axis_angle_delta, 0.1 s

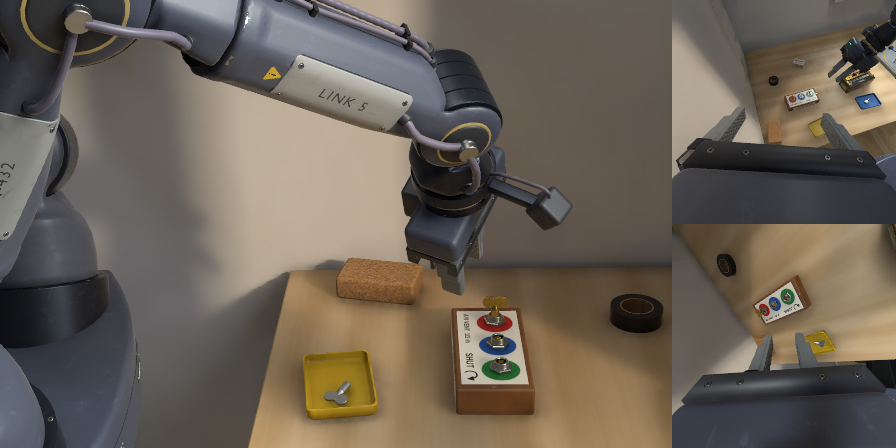R 509 -37 187, 14 49 -86, -52 -70 -49, 32. L 358 244 388, 72 -31 -63, -47 -88 -11, 110. Camera 357 -883 630, 4 91 -42, 100 -6 -5

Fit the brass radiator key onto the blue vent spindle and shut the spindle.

right position: 2.2 4.4 -1.4; rotation: -0.78 -0.28 0.56 9.0
left rotation: -0.47 -0.55 -0.69 0.1
